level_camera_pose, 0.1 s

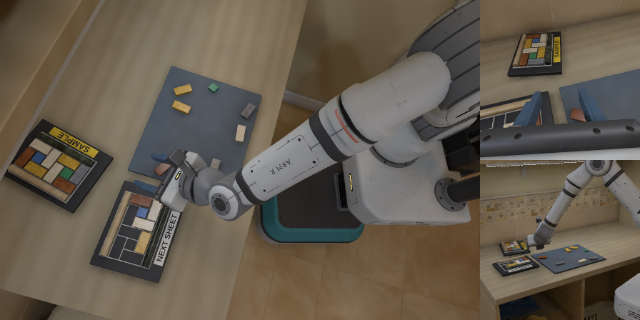R -90 649 186, -74 59 34, 42 1 91, 57. Camera 733, 15 94 32, 99 -16 0
R477662296426559534542501591057

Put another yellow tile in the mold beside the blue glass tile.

R481660312434559547559501581057
